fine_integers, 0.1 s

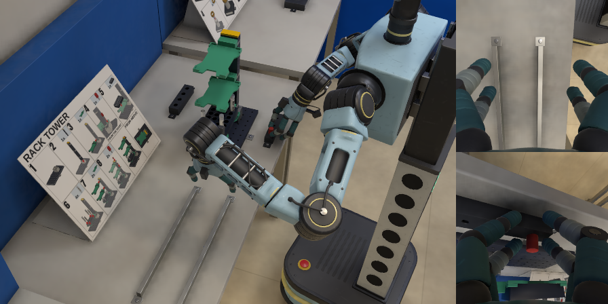R 331 53 32, 37 27 -89, -59 81 0, 22, tips 19 -19 131, 19 19 131, -19 20 131, -19 -20 131. L 326 420 150, 7 -33 -94, -98 -20 0, 90, tips 18 53 131, 19 -53 131, -19 -53 131, -19 53 131. Base. Camera -171 1162 1117, 38 -61 -70, -85 -53 0
33117,5336,3211,-8305,25551,2036,2231,1872,-1903,13146,1857,1948,13138,-1857,1990,13101,-1857,-2002,13086,32646,42041,14990,22502,-18333,3891,9029,1815,5322,13083,1857,-5327,13134,-1857,-5339,13116,-1857,5268,13134,0,0,0

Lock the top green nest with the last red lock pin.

33115,5357,3163,-8333,25543,1913,1467,1872,-1303,13146,1857,1348,13138,-1857,1490,13101,-1857,-1602,13086,32657,42043,14986,22502,-18333,3889,9011,1818,5376,13087,1857,-5320,13132,-1857,-5311,13120,-1857,5260,13141,5,-14,1
